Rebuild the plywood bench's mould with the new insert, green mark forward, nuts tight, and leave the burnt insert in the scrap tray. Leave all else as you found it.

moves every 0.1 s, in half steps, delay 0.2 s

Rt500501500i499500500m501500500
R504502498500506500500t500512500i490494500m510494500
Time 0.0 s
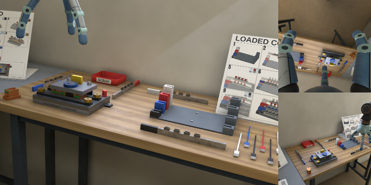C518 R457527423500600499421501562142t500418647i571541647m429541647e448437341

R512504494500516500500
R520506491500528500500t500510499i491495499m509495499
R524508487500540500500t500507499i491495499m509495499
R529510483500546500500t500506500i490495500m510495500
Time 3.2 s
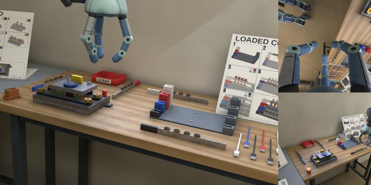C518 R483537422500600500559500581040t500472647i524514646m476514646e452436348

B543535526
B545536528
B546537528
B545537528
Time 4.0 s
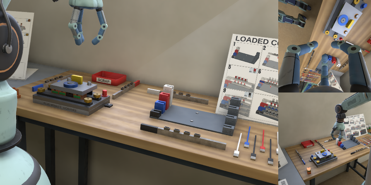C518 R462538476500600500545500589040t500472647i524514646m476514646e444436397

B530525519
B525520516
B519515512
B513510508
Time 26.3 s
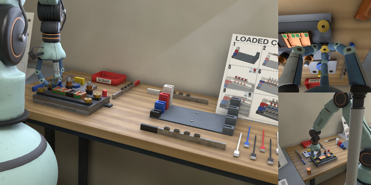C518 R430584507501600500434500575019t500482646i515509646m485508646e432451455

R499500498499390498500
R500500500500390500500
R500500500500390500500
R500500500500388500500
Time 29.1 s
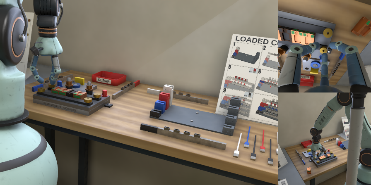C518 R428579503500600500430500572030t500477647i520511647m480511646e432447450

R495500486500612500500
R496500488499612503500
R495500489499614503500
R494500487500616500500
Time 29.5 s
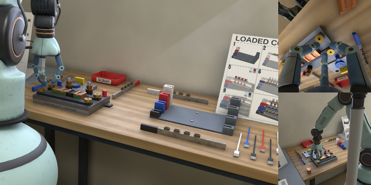C518 R427579500500600500508500600030t500477647i520511647m480511646e431446448

R495500486500614500500
R495500486500612500500
R496500488498612501500
R494500487498614501500
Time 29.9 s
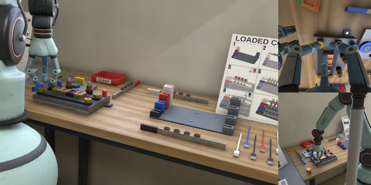C518 R425579497500600500581500558030t500477647i520511647m480511646e431445447

R495500489500612500500
R497504492500614500500
R498510494500614500500
R499512498500608500500
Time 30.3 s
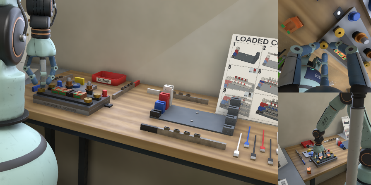C518 R424579494500600500597500477030t500477647i520511647m480511646e430445446

R500512500500598500500
R500516500500570500500
R500518500500540500500
R500512500500518500500
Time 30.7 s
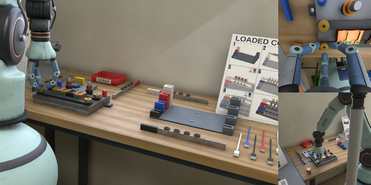C518 R424582494500600500555500416030t500477647i520511647m480511646e430446447

hold
hold
R499502498500496500500t500505500i497499501m504498500
R497502499500494500500
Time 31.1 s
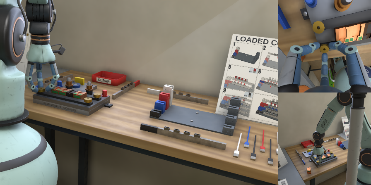C518 R424584494500600500544500410029t500477647i518510646m480511646e430447449

R498502501501492502500t500505500i496498500m504498500
R500500500501484502500t500499500m504497500
R500500500500456500500t500501499i498499499m501499499
R500500500500424500500t500508497i491494496m508496496
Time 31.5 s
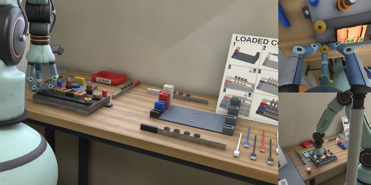C518 R424584494500600500549500413022t500481647i516510647m483510647e430447449

R498500501500400500500t500514494i485490491m515493492
R500500500500388500500t500513494i485487491m515493492
R500500500500384500500t500514494i484486490m517493491
R500500500502382499500t500515493i483484488m519492490
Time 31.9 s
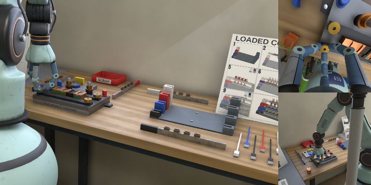C518 R424584494500600500590500456020t500483646i514511647m484508646e430447449

R500500500502380499500t500516492i482483487m519491489
R498500501500382500500
R498500501500382500500
R498500501500380500500
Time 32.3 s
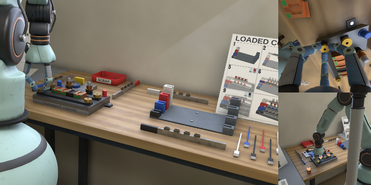C518 R424584494500600500591500541019t500483646i514511647m485508646e430447449

R500500500500382500500
R500500500500382500500
R498500501502382499500
R500500500502380499500i483483487m520492489
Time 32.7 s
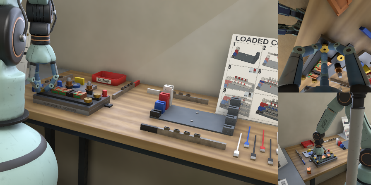C518 R424584494500600500525500597019t500483646i515510646m485508646e430447449

R499500498500380500500
R499500498500382500500
R500500500500384500500
R499500498502384499500i481487488
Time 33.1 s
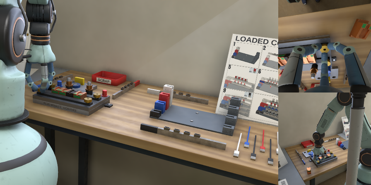C518 R424584494499600500440500580019t500483646i516508646m485508646e430447449

R499500498502382499500
R499500498500378500500
R499500498500380500500
R500500500502382499500
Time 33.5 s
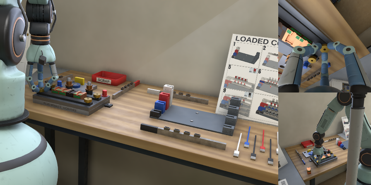C518 R424584494499600500400499505019t500483646i516507646m485509646e430447449

R500500500502382499500
R499500498502380499500i480488488m519491489
R500500500500384500500
R500500500500390500500
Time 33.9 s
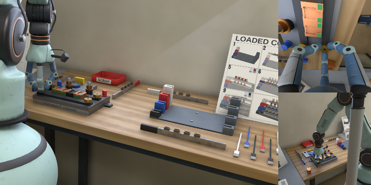C518 R424584494500600500435500424019t500483646i516507646m485509646e430447449

R500500500500432500500
R500500500500476500500
Rt500513493i483490490m516493491
Rt500511495i486492493m513494493
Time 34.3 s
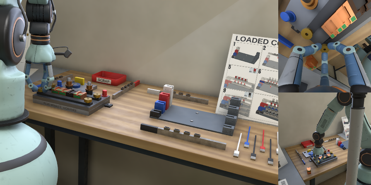C518 R424584494500600499492499400019t500483646i516508646m485509646e430447449

Rt500508496i489494495m510496495
R500496500500504500500t500503499i496497498m504498498
R500492500500516500500t500499500i501500500m499500500
R500490500500556500500t500497500i502501500m498501500
R500486500500596500500t500497500i502501500m498501500
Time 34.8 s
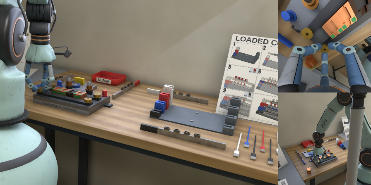C518 R424584494500600499492499400020t500482646i516508647m484509646e430447449

R500492500500612500500
R499498498498616501500t500498500i502502500m498501500
R500500500498618501500m498501500
R500500500500618500500t500499500
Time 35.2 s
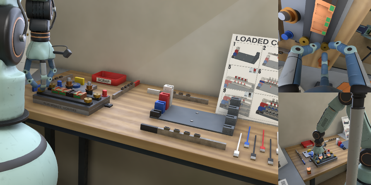C518 R424582494500600500436500423026t500479646i519509647m482510646e430446447

R500500500500618500500t500499500
R500500500498618501500
R500500500498616501500
R500500500498616501500
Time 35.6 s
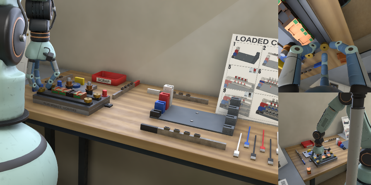C518 R424582494500600500400500502029t500478646i520511647m481511646e430446447

R500500500498618501500
R500500500498620501500
R500500500500618500500
R500500500500620500500
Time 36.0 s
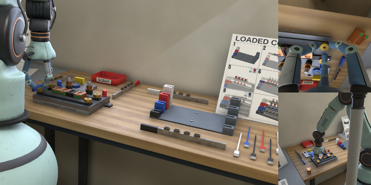C518 R424582494499600500438500578030t500477646i520511647m480511646e430446447

R500500500498618501500
R500500500498618501500
R500500500498618501500
R500500500500618500500
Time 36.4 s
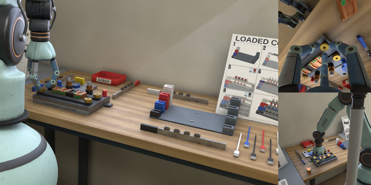C518 R424582494499600500522500598030t500477646i520511647m480511646e430446447

R500500500500618500500
R500500500498618501500
R502500499498618501500
R500502500500618500500
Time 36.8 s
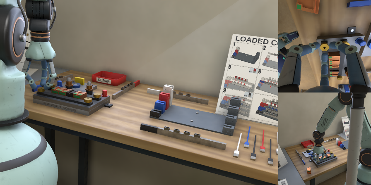C518 R424582494500600500589500545030t500477646i520511647m480511646e430446447

R500504500500618500500
R499506498498618501500
R500510500498618501500
R500512500500612500500
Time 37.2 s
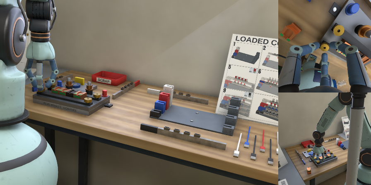C518 R424582494499600500591501459030t500477646i520511647m480511646e430446447

R500508500500570500500
R500504500i500501500
hold
hold
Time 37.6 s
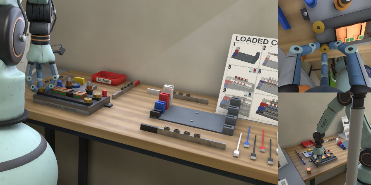C518 R424584494499600500539500408029t500477646i519510646m480511646e430447449

R500500500500498500500t500505500i497499500m504498500
R500500500500496500500
R500500500500492500500t500505500i497498500
R500500500500482500500i501501500m504498500
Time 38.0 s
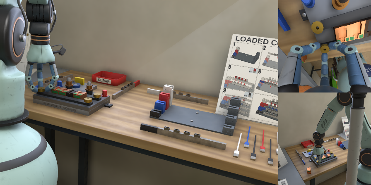C518 R424584494499600500539500408025t500480646i518510646m482510646e430447449

R500500500500454500500t500505498i493497497m507496497
R500500500500426500500t500511494i486492492m514492492
R500500500502406499500t500514492i482489489m518491489
R500500500502396499500t500515493i482488489m519491489
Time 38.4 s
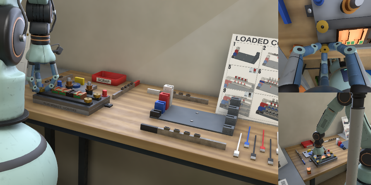C518 R424584494499600500561500421021t500482646i516510646m484508646e430447449

R500500500500390500500t500514493
R501500502500390500500
R501500502502388499500
R500500500502390499500
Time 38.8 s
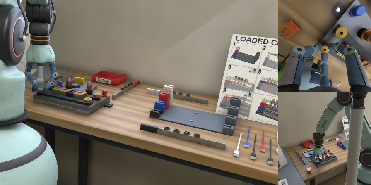C518 R424584494500600500599500486019t500483646i515509645m484508646e430447449

R500500500500390500500m520492489
R501500502500390500500
R501500502500390500500
R500500500500390500500
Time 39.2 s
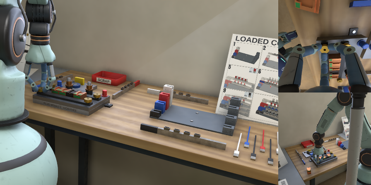C518 R424584494500600500577500564018t500483646i515509645m485508646e430447449

R500500500500390500500i484488490m520492489
R500500500503388501500
R500500500503390501500
R500500500500390500500
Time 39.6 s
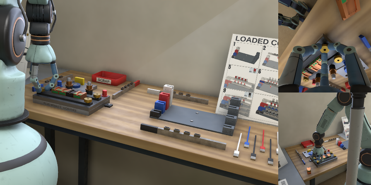C518 R424584494500600500505500600019t500483646i515509645m485508646e430447449

R498500501499392498500
R498500501502390499500
R500500500502388499500
R500500500500388500500
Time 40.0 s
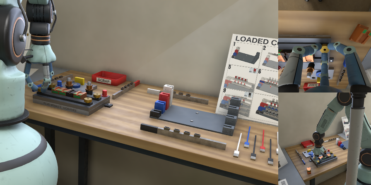C518 R424584494500600500430500571019t500483646i515508645m485508646e430447449

R500500500500390500500
R500500500502392499500
R499500498502390499500
R500500500500390500500
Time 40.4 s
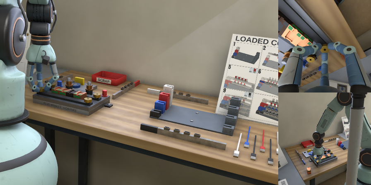C518 R424584494499600500400499495019t500483646i516508645m485509646e430447449

R500500500500390500500
R500500500502390499500
R500500500502392499500
R500500500500398500500
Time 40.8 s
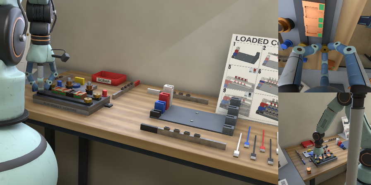C518 R424584494499600500436499423019t500483646i516508645m485509646e430447449

R502500499500434500500
hold
hold
R500500500500500500500
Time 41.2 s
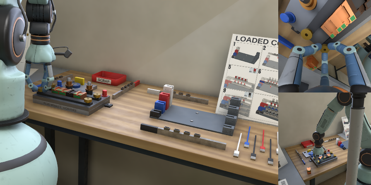C518 R424584494500600500490500401019t500483646i516508645m485509646e430447449

R500498500500502500500t500511495i486492493m515493492
R502490499500510500500t500504499i495497498m505498498
R502480499500526500500t500499500i501500500m499500500
R504476499500556500500t500497500i502502500m497501500
R509480496500586500500i503502500m497501500
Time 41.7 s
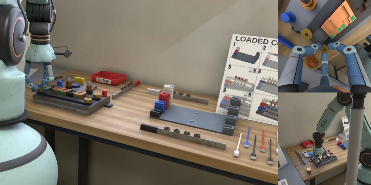C518 R424584494500600500487500401020t500482646i516508646m485509646e430447449

R517490493498602501500t500496500m496502500
R525496490498610501500i502502500m497502500
R529500489500612500500i502502501
R529500489500612500500t500499501m499501501
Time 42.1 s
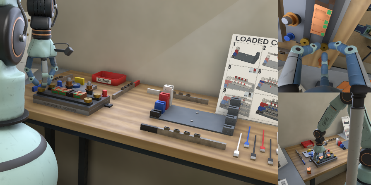C518 R426579493500600500435500424025t500479646i518510646m482510646e431444445

R528500488498612501500
R528500488497610499500
R529500490499612498500
R529500490500610500500
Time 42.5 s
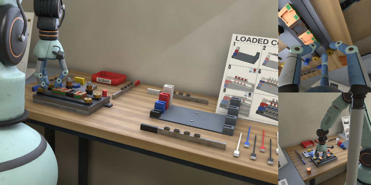C518 R432579491499600500400499497030t500477647i520511647m480512647e434444443

R528500488500610500500
R530500487498612501500
R528498488498610501500
R529498490500612500500
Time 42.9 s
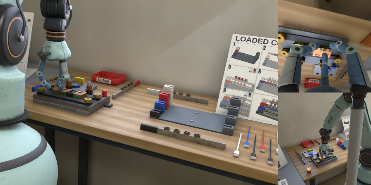C518 R439579488500600500432500573030t500477647i520511647m480512647e436443442

R529500490499610498500
R529500490500610500500
R528500488500612500500
R528500488500610500500
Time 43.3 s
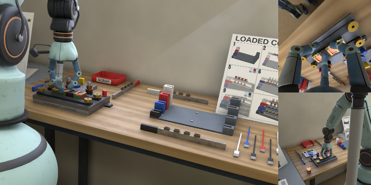C518 R445579486500600500509500600030t500477647i520511647m480512647e438442440

R528500488500612500500
R528500488500612500500
R528500488498610501500
R529500490498612501500
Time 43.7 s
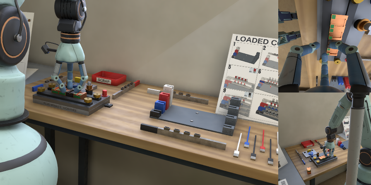C518 R451579483500600500580500559030t500477647i520511647m480512647e440442439

R529498490500612500500
R528498488499612498500
R528500488499610498500
R529500490500612500500
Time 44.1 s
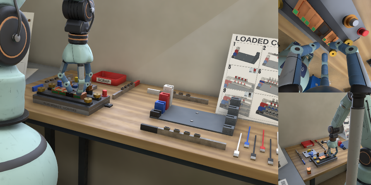C518 R457579481499600500598501480030t500477647i520511647m480512647e443442438

R528500491500606500500
R525500490500598500500
R519500492500578500500
R513500494499554498500
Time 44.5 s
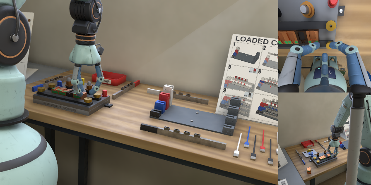C518 R464579478500600500552500414030t500477647i520511647m480512647e445442437

R508500497499526498500
hold
R500500500500500500500
hold
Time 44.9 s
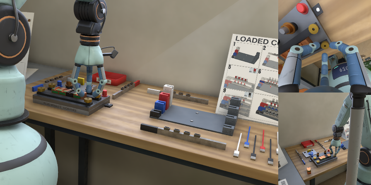C518 R467579477500600500512500401030t500477647i520511647m480512647e446442436

hold
R499510498
R498518497500502500500
R497522499
R498522501
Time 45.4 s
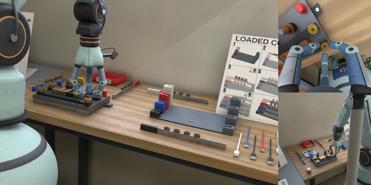C518 R466580477500600500512500401030t500477647i520511647m480512647e446442437

R500514500
hold
hold
R499500498502498499500t500506500i496498500m505497500
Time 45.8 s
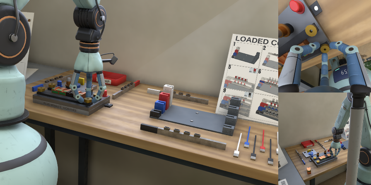C518 R466584477500600500511500401030t500477647i520511647m480512647e448444440

R500500500500496500500
R500500500500492500500t500506500i496497500m505497500
R502500499500482500500t500501500i498499500m501499500
R502500499500454500500t500507496i492495496m509495495
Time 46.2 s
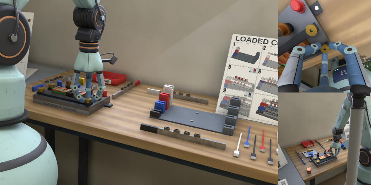C518 R466584477500600500513500401023t500482647i517510647m483510647e448444440

R500500500500426500500t500513493i485491491m517491490
R500500500500404500500t500518491i481488488m522489487
R500500500500394500500
R500498500500390500500t500516492
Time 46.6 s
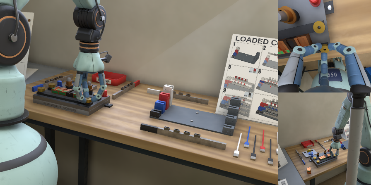C518 R466584477500600500552500415019t500483646i515510646m484508646e448444440

R502498499502388499500i483488489
R502500499502388499500
R500500500499386498500
R500498500499390498500
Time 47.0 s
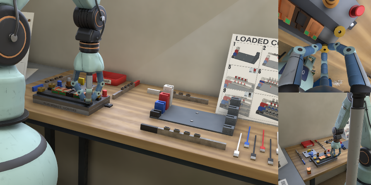C518 R466584476500600501598500481019t500483646i515509646m484508646e448444440

R502498499500388500500
R503500501500386500500
R501500502500388500500m522491488
R501498502502388499500
